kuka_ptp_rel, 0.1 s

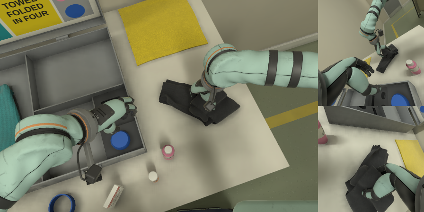R joints 123 36 -92 87 127 -83 52, 530 25 31, -33 -34 -88, 61 64 -47, 27, tips 12 20 105, 18 59 105, 3 60 105. L joints 99 115 -59 134 129 -55 19, 454 241 163, 11 -10 -99, -73 67 -15, 35, tips 12 -15 104, 18 -63 106, 3 -63 105. Torso joints 96. Base. Camera 283 148 666, 37 2 -93, -6 -100 -5

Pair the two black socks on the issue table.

R: PTP_REL {A1 -0.45, A2 0.34, A3 0.38, A4 0.45, A5 -1.22, A6 1.22, A7 -0.15}
R: GRIP(34.7)
R: SET_thumb({thumb_x 0.0, thumb_y -3.7, thumb_z 0.0})
R: SET_index({index_x 0.0, index_y 3.7, index_z 0.0})
R: SET_middle({middle_x 0.0, middle_y 4.7, middle_z 0.0})
